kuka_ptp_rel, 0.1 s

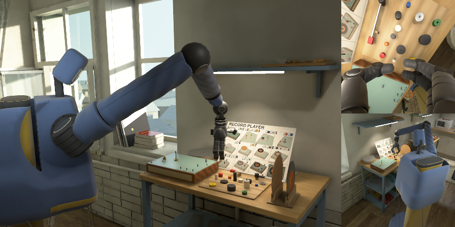R joints 127 25 -132 99 -60 29 -69, 807 -167 138, 0 1 -100, -67 -74 -1, 18, tips 0 -21 158, 15 20 160, -15 20 161. Torso joints 603. Base. Camera -71 -1486 623, 41 90 -15, 91 -42 -3

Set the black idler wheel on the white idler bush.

PTP_REL {A1 -3.17, A2 1.24, A3 2.51, A4 -0.32, A5 -1.71, A6 -2.73, A7 -1.81}
